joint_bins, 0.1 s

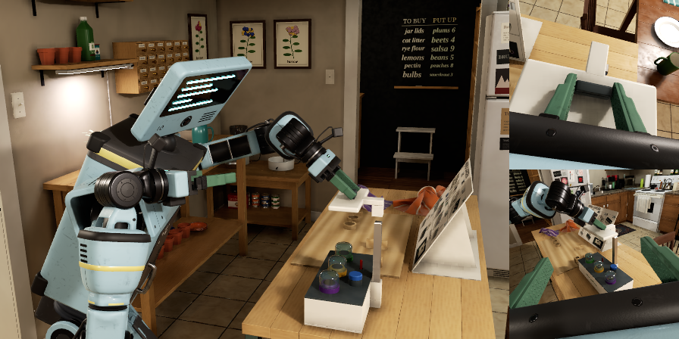R joints 39 53 63 144 -65 78 3, 294 -316 416, 72 69 -7, 69 -71 15, 110. L joints 129 12 -82 92 -121 80 67, 608 -40 304, 72 -19 -66, -25 -97 0, 43. Torso joints 410. Base. Camera 475 -1387 703, -8 97 -24, 100 8 -2

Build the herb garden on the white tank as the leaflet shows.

128 128 128 128 128 128 128 255 128 125 128 126 127 128 129 78 128 128 128 128
